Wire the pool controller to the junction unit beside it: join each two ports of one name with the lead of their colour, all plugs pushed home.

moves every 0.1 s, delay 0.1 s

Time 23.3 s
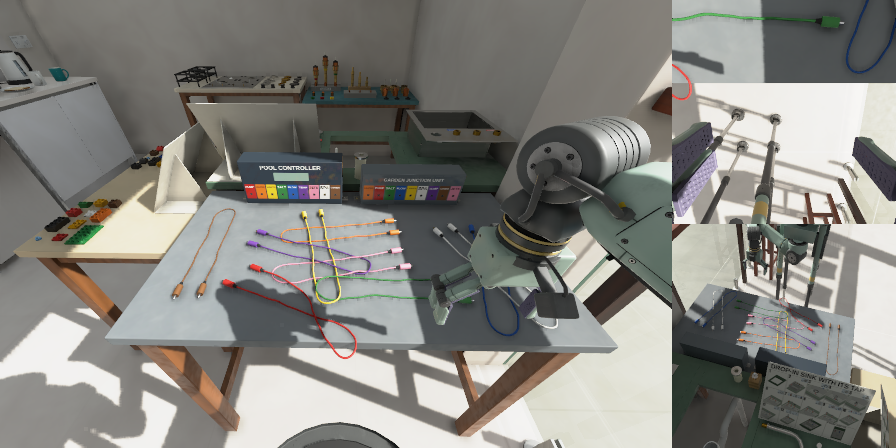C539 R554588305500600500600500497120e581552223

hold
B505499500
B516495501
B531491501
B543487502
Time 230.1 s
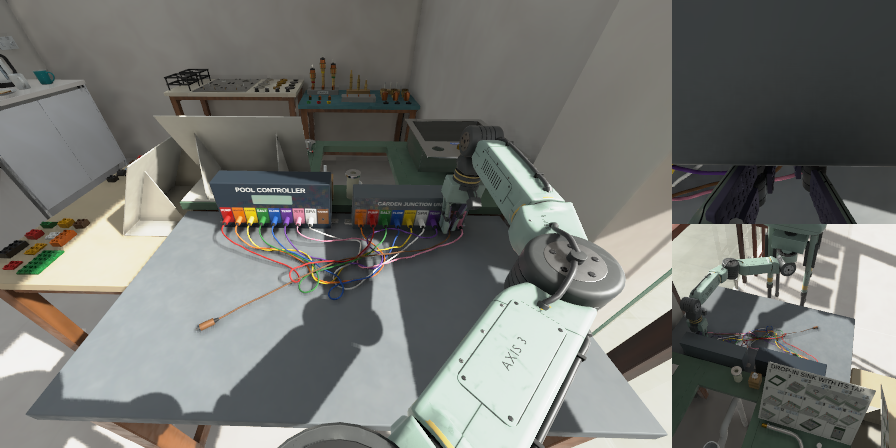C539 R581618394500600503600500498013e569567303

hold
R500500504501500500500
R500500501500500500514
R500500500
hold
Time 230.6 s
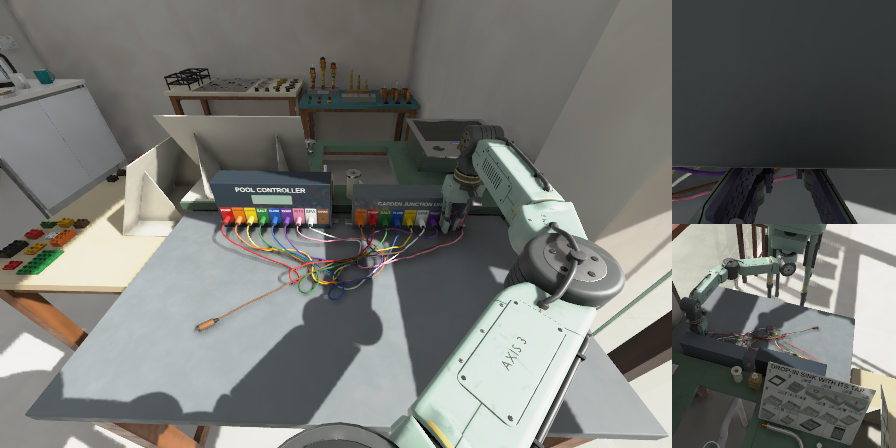C539 R581618394500600502600500498017e569567303

hold
R500498499
R499491497
R496483493500499500500e503488492
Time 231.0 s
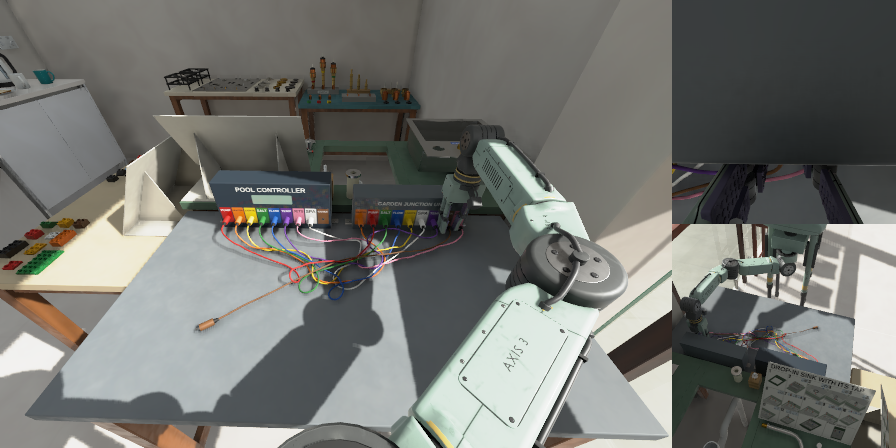C539 R581617393500600503600500498027e570567303

R482478484501494500500e510484482
R466478476501489500519e515487474
R452486474501482500500e514491474
R444495474501477501500e511495480
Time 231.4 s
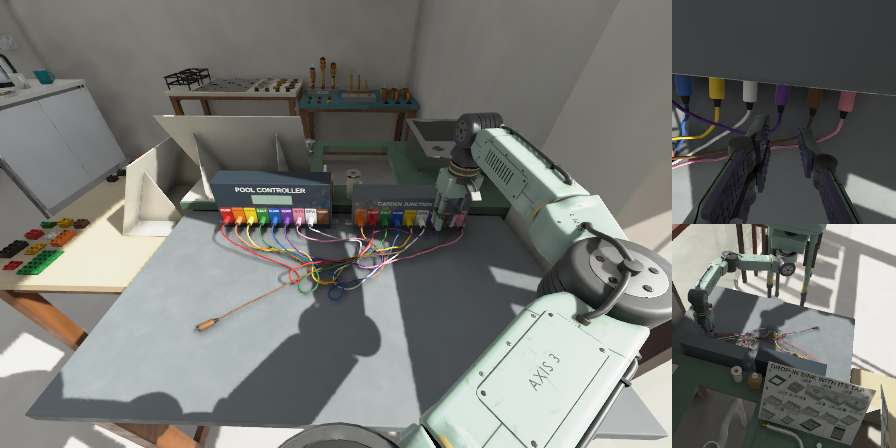C539 R570608386500600505600499510027e574562295

R442500474501475501500e509499484
R442500474501474501500e506500489
R441500474501474502500e504502493
R441500475501474502500e502504498
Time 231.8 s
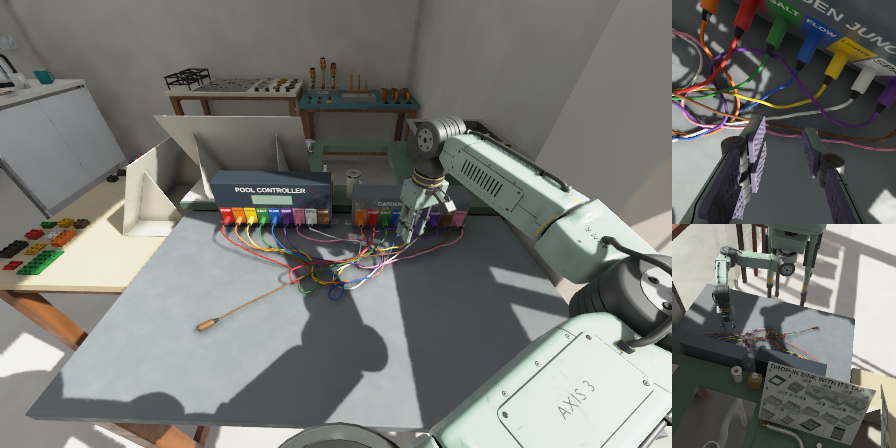C539 R545608374498600506589499546040e578560287

R441500474501475502500e499504504
R441499474500475502500e497504508
R441500474500474503500e495504511
R441500475501474503500e493505515
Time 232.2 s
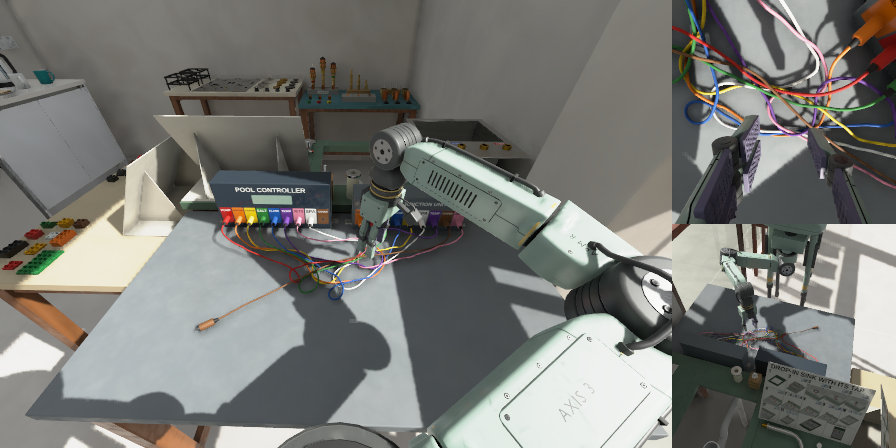C539 R519607363494600506565499576046e578561288

R440500474501474502500e490503519
R439500474500474502500e486502524
R441500474500475503500e483503526
R441499474500475503500e480504529
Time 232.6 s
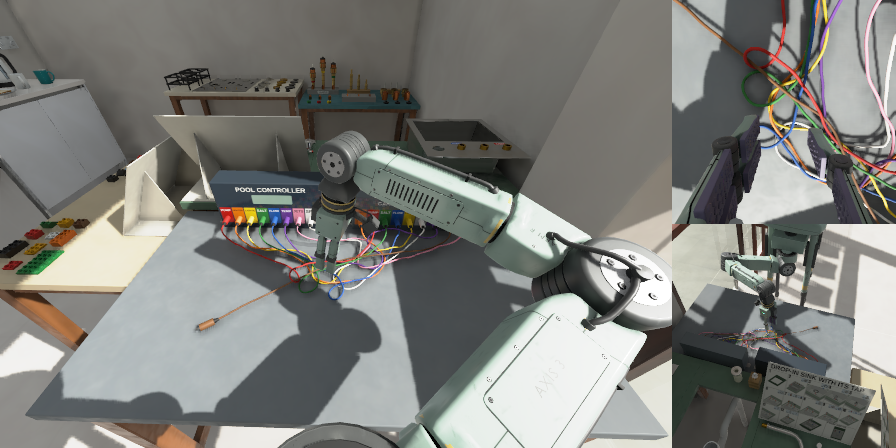C539 R493607352489599504531499595046e573562296

R443499475500475502500e476502531
R442500474499475502500e471501533
R441500474499474503500e466501534
R441500474500474503500e462502534
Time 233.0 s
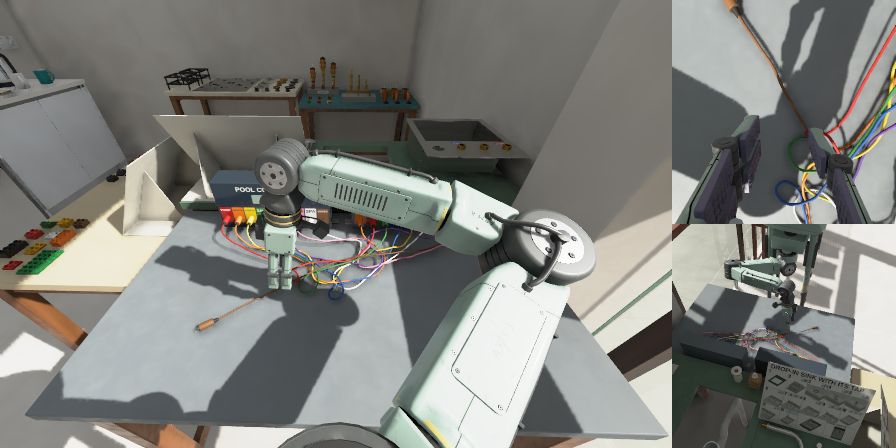C539 R468607340485599499493500600046e562562309

R442500474499475503500e457502533
R444501475499476502500e454503531
R452506479499480502500e458504525
R462512482499485502500
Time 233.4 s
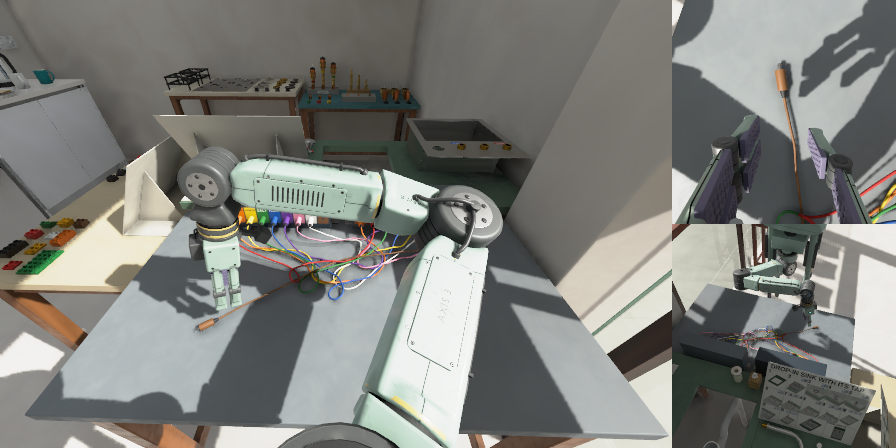C539 R442607329484598492457500590046e543562324

R478515490500492502500
R492514497500497501500
R499509500
R500503500
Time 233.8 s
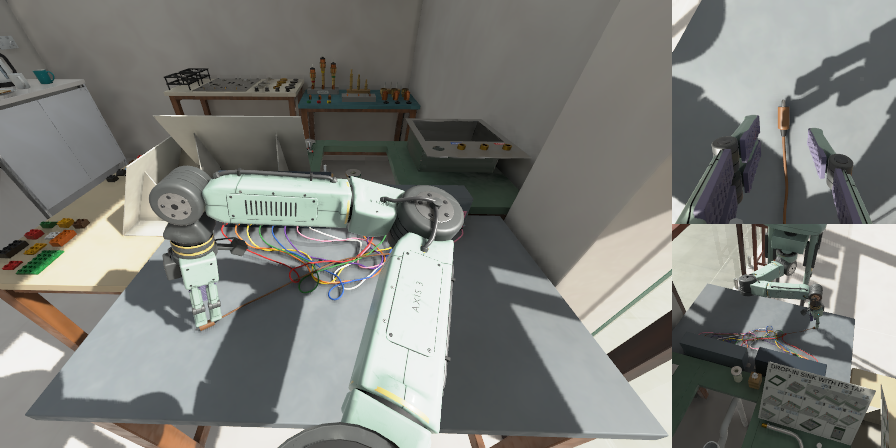C539 R434613326484598490447500585046e533565330

hold
hold
R501506500500500500481
R501512500
R500517501
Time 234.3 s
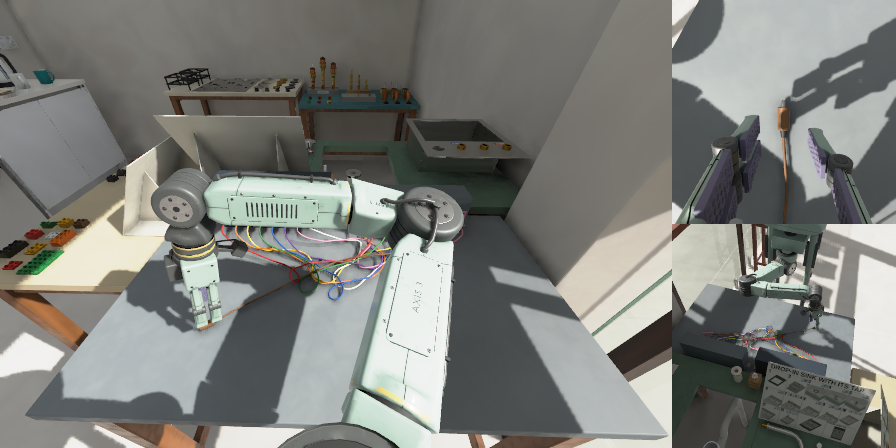C539 R434615326484598490447500585045e534567330

R500519501e503506500
R500517500
R501514500
R500509500
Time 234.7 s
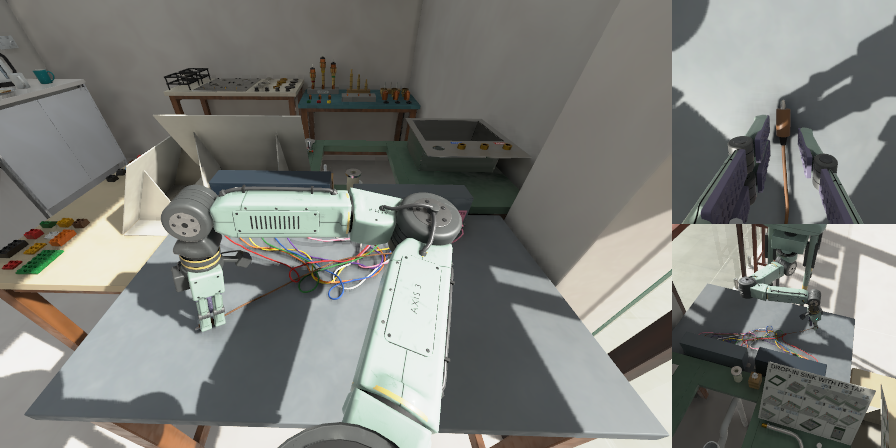C539 R434621326484598490447500585027e534569330

R500506500
hold
R500502500500500500473
hold
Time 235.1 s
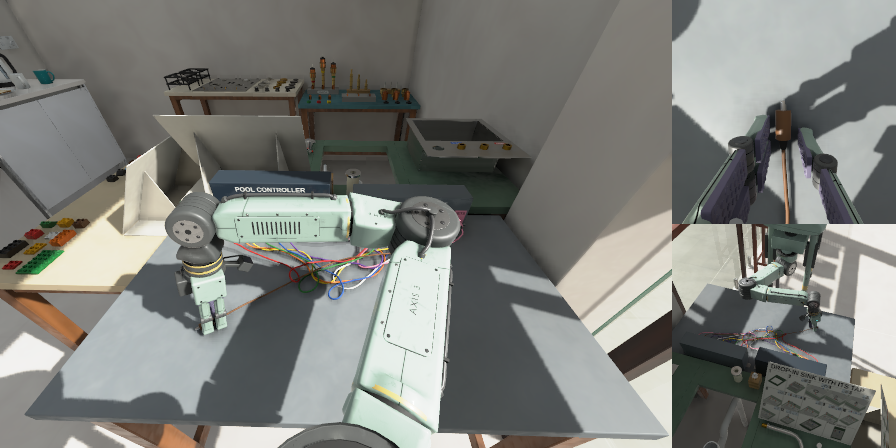C539 R434624326484598490447500585027e534571330

hold
hold
hold
hold
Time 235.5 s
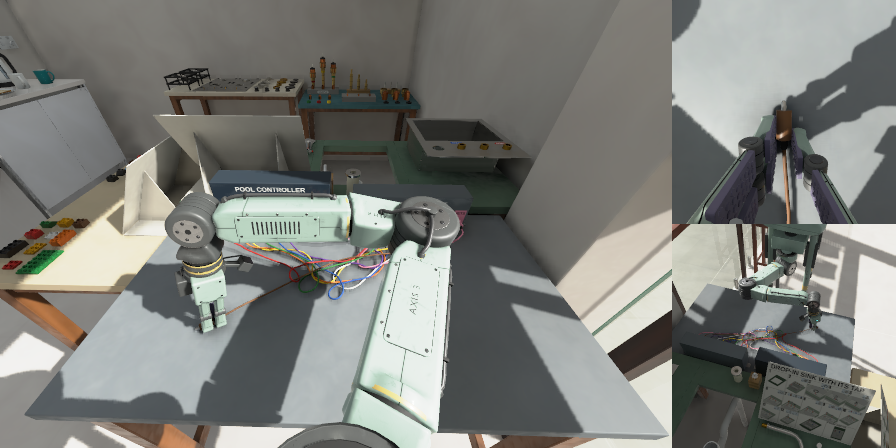C539 R434625326484598489447501585014e534571331

hold
hold
hold
hold
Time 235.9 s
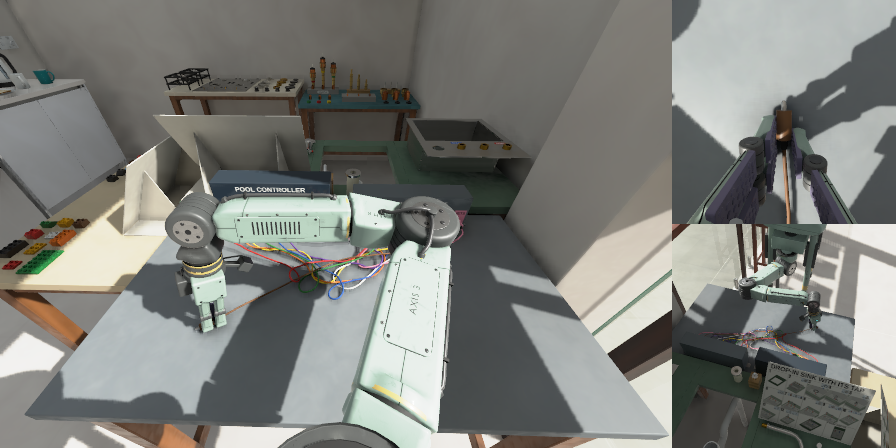C539 R434625326484598490447501585014e534571331

R499492500
R498480500500501500500
R499463502500510500500e499479497
R502452507500521500500e504467492
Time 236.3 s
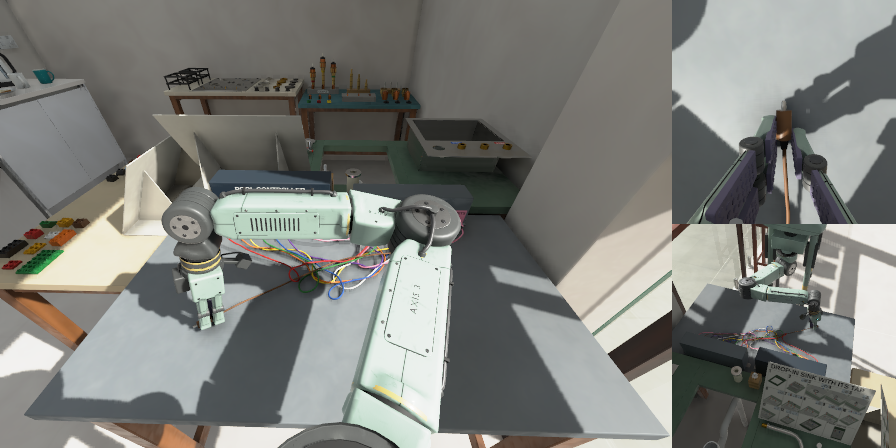C539 R434621326484598490448500585014e534569330

R514459521500531500500e516470486
R526472535500539500500e526477481
R534488543500541501500e529487480
R537497545500541500500e528489480
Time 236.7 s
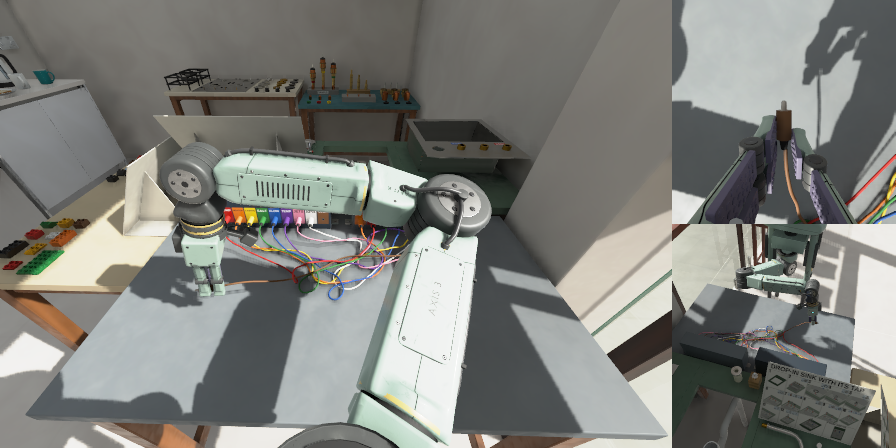C539 R440604335481598498490500599014e540557325

R539500546500542500500e524489480
R538501545501542500500e517488483
R539501546501542499500e513488485
R539501546501542500500e510499492
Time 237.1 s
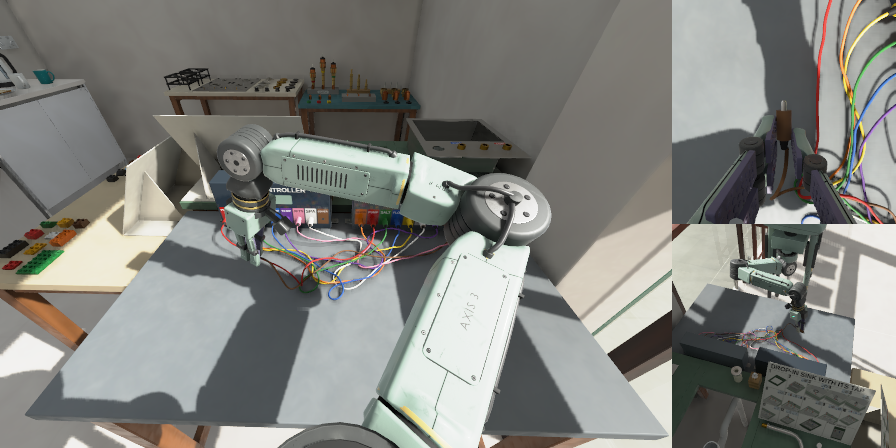C539 R457603354483598509551501586014e551553316

R540503543500541500500e508507497
R543504542500542500500
R543507538501541499500
R542510536501538499500
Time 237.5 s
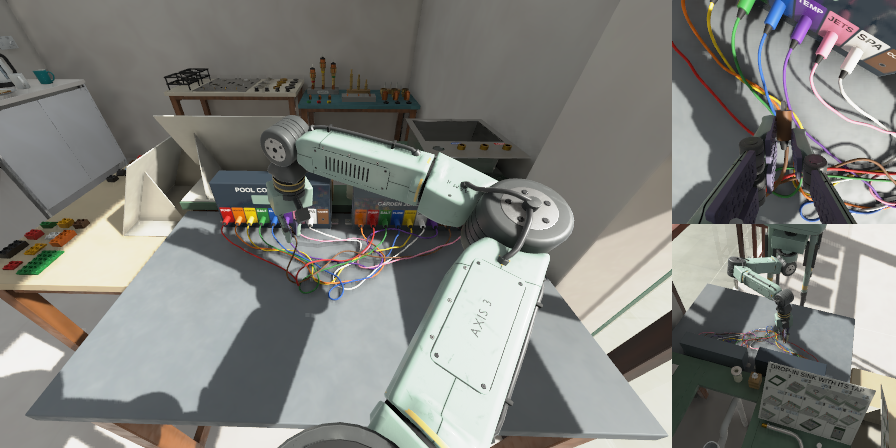C539 R475605374492598517592501538014e555553313

R533520533500527500500e499504502
R520528528500513500500e497509506
R507524519501504499500
R501517510
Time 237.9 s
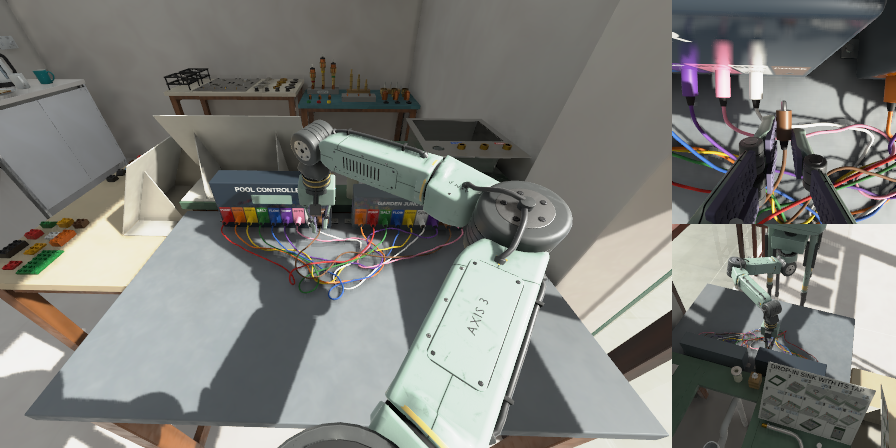C539 R489612388500598519600501498014e555555314

R499508503
hold
R499500500
R499500500500500500500
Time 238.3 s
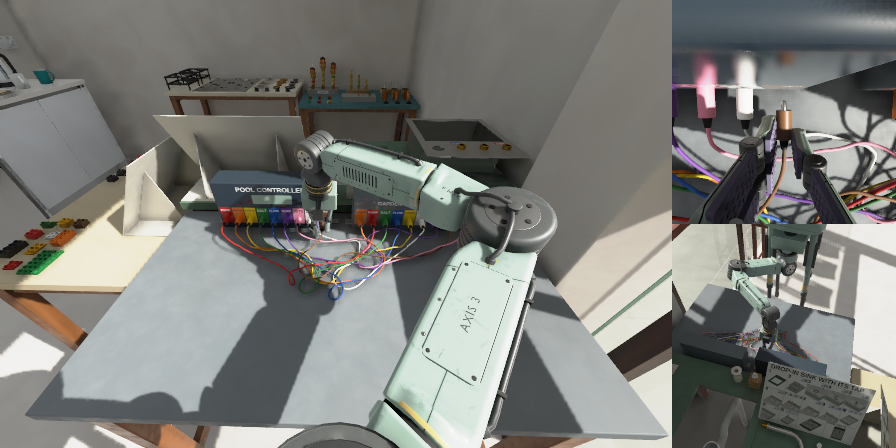C539 R490617391501598519600500497014e554557316

hold
R499500503
R499500507
R500500509500501500500
R500500509
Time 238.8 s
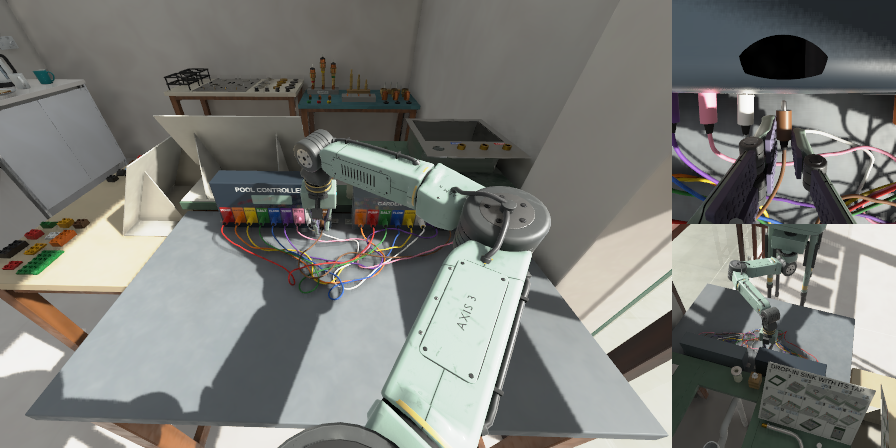C539 R490617393501598519600500497014e553558317

R499500510
R499500511501500500500
R500500511502500501500
R500500511
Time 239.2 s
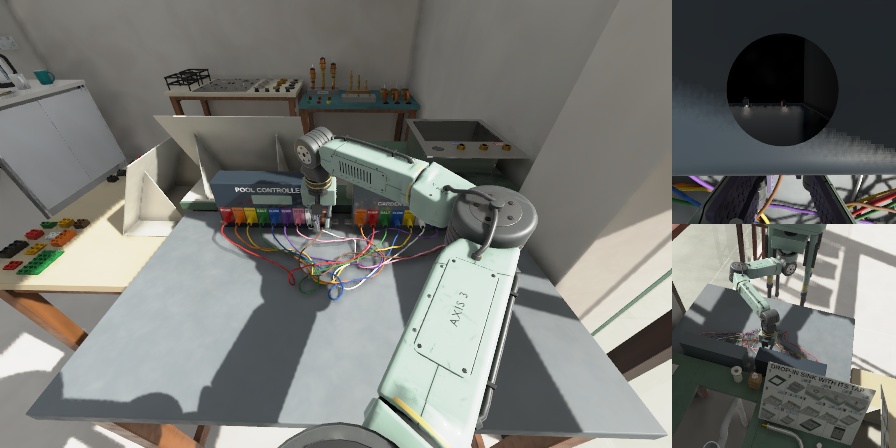C539 R490617396501598518600499496014e551559319

hold
R499500507503500500500
hold
hold
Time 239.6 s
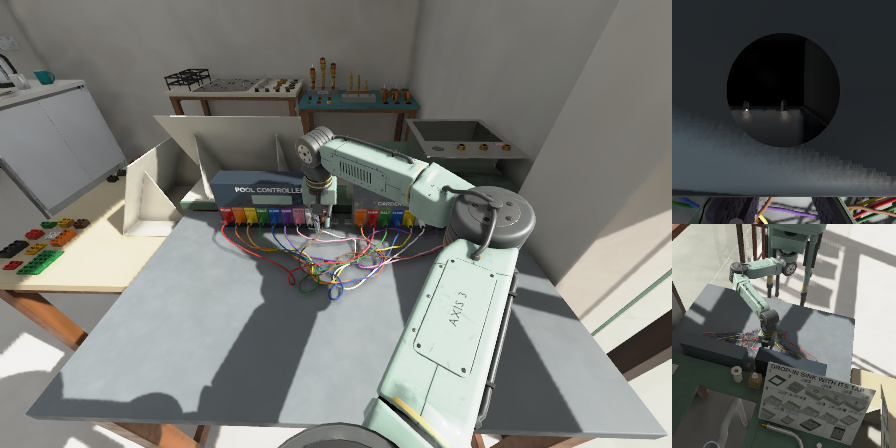C539 R490617396501598518600500497014e550559319

R500500504501500500500
R500500501500500500513
hold
R500500500
hold
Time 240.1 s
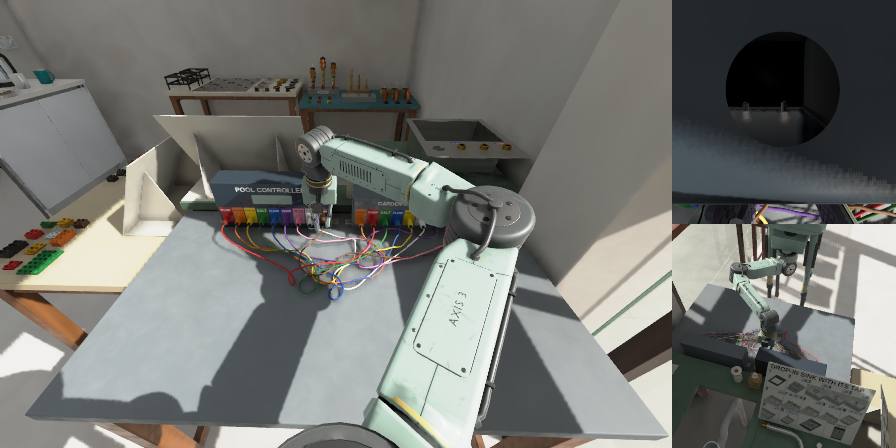C539 R490617396501598518600499497019e550559319

hold
R499500500
R499498500
R499489499e499492498
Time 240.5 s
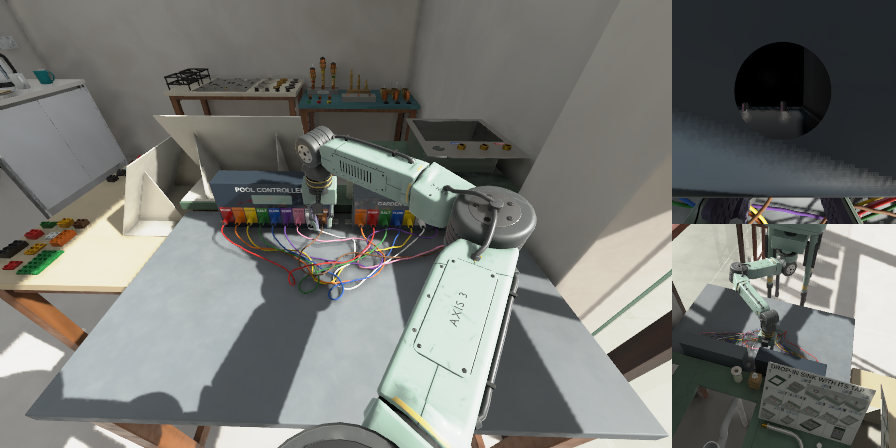C539 R490617396501598518600499497026e551559319

R499481498501500501500e500488496
R496480498
R492484499
R485492500
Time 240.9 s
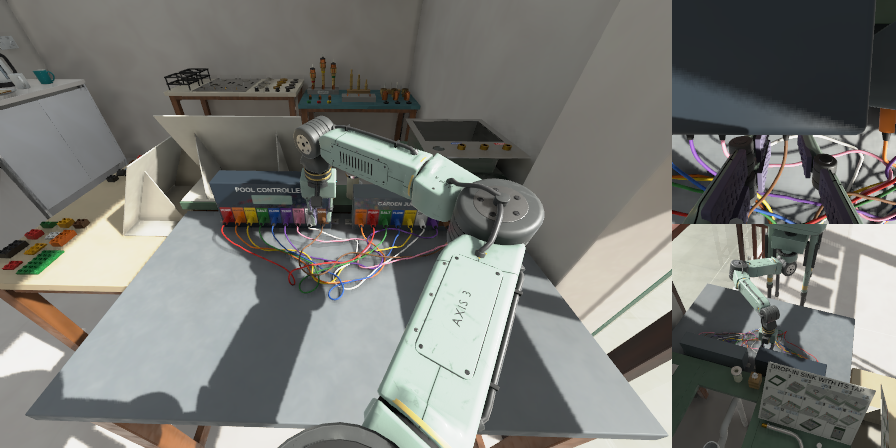C539 R489610395500598519600500497027e550555318

R481499500
R484507500
R489514501
R495517501
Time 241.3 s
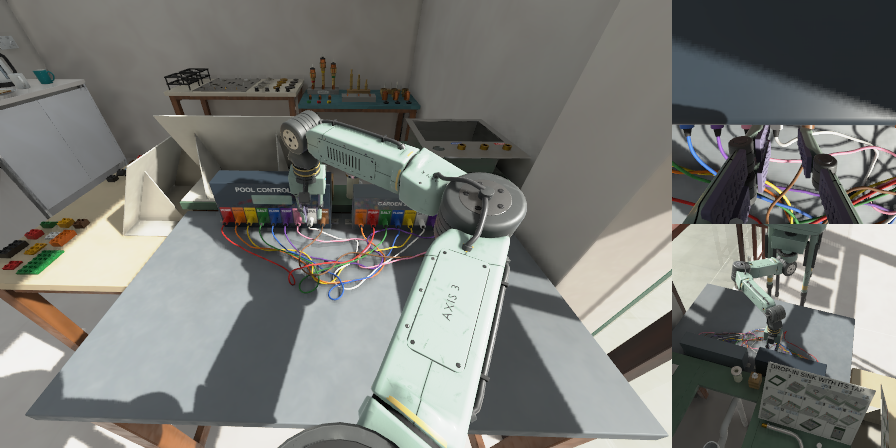C539 R483608395500598519600500497027e546555320

R499517501e499503502
R500513501e500503501
R500508501
hold
